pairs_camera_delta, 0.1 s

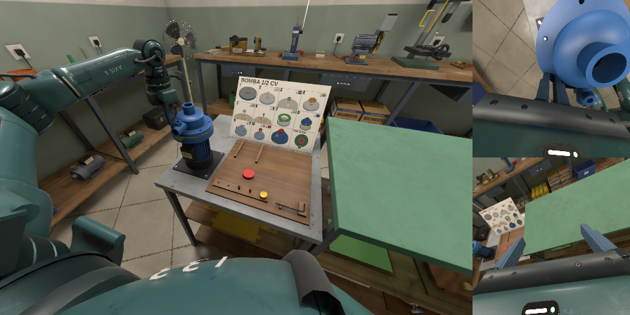R 535 66 -54, 26 -19 95, 92 36 -18, 110. L -231 -127 563, 1 74 67, 71 46 -53, 9. Base. Head 20 42. Camera 495, 0 -74 -67

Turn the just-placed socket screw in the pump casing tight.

R: position x=+0 y=+0 z=+0 | L: position x=-1 y=-1 z=+2 rotation rx=+0.5 ry=+8.3 rz=+7.6 grip=-9 | base forward=+0 left=+0 turn_left=+0.0 | head pan=-0.1 tilt=+0.0
